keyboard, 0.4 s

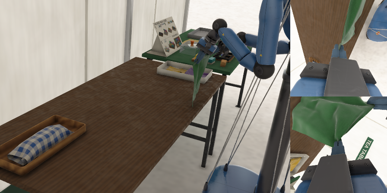R 426 551 2013, -88 40 -26, -13 -74 -66, 2. L 327 545 1807, -37 92 17, 83 40 -39, 5. Base. Camera 1632, 3 40 92, 100 -7 0

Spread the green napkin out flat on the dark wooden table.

R> x2 L> x4
